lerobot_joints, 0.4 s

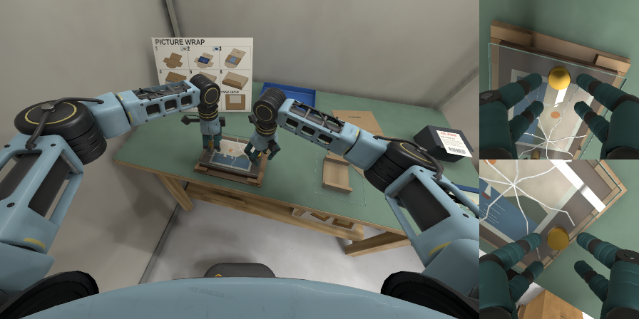R joints 65 24 -72 88 66 -95 122, 493 -75 68, 1 0 -100, 46 -89 0, 37, tips 19 -26 131, 19 27 131, -19 26 131, -19 -27 131. L joints 85 20 -99 68 90 -79 -132, 556 96 66, -1 0 -100, 100 -1 -1, 36, tips 18 26 131, 19 -26 131, -19 -26 131, -19 26 131. Torso joints 766. Base. Head 0 55. Camera 127 0 575, 57 0 -82, 0 -100 0
{"right_j1.pos": 64.8, "right_j2.pos": 24.0, "right_j3.pos": -72.2, "right_j4.pos": 87.9, "right_j5.pos": 66.3, "right_j6.pos": -95.2, "right_j7.pos": 121.8, "right_grip.pos": 33, "right_thumb_x.pos": 19.0, "right_thumb_y.pos": -26.2, "right_thumb_z.pos": 130.7, "right_index_x.pos": 18.6, "right_index_y.pos": 26.8, "right_index_z.pos": 131.5, "right_middle_x.pos": -18.6, "right_middle_y.pos": 26.1, "right_middle_z.pos": 130.9, "right_ring_x.pos": -18.6, "right_ring_y.pos": -26.8, "right_ring_z.pos": 130.8, "left_j1.pos": 85.2, "left_j2.pos": 19.8, "left_j3.pos": -98.7, "left_j4.pos": 68.2, "left_j5.pos": 89.9, "left_j6.pos": -78.7, "left_j7.pos": -131.8, "left_grip.pos": 32, "left_thumb_x.pos": 18.5, "left_thumb_y.pos": 26.1, "left_thumb_z.pos": 130.9, "left_index_x.pos": 18.6, "left_index_y.pos": -26.1, "left_index_z.pos": 130.7, "left_middle_x.pos": -18.6, "left_middle_y.pos": -26.4, "left_middle_z.pos": 131.0, "left_ring_x.pos": -18.6, "left_ring_y.pos": 26.4, "left_ring_z.pos": 130.9, "t1.pos": 766.3, "forward.pos": 0.0, "left.pos": 0.0, "turn_left.pos": 0.0, "pan.pos": 0.1, "tilt.pos": 55.1}

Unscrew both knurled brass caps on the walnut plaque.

{"right_j1.pos": 62.8, "right_j2.pos": 22.3, "right_j3.pos": -69.7, "right_j4.pos": 87.6, "right_j5.pos": 64.2, "right_j6.pos": -97.1, "right_j7.pos": 147.9, "right_grip.pos": 33, "right_thumb_x.pos": 19.0, "right_thumb_y.pos": -26.1, "right_thumb_z.pos": 130.7, "right_index_x.pos": 18.6, "right_index_y.pos": 26.7, "right_index_z.pos": 131.5, "right_middle_x.pos": -18.6, "right_middle_y.pos": 25.6, "right_middle_z.pos": 130.8, "right_ring_x.pos": -18.6, "right_ring_y.pos": -26.9, "right_ring_z.pos": 130.8, "left_j1.pos": 85.7, "left_j2.pos": 21.4, "left_j3.pos": -99.2, "left_j4.pos": 71.5, "left_j5.pos": 89.9, "left_j6.pos": -78.5, "left_j7.pos": -156.1, "left_grip.pos": 32, "left_thumb_x.pos": 18.4, "left_thumb_y.pos": 26.5, "left_thumb_z.pos": 130.6, "left_index_x.pos": 18.6, "left_index_y.pos": -26.1, "left_index_z.pos": 130.6, "left_middle_x.pos": -18.6, "left_middle_y.pos": -26.5, "left_middle_z.pos": 131.0, "left_ring_x.pos": -18.6, "left_ring_y.pos": 26.1, "left_ring_z.pos": 131.0, "t1.pos": 765.0, "forward.pos": -0.1, "left.pos": 0.1, "turn_left.pos": 0.0, "pan.pos": 0.1, "tilt.pos": 54.9}
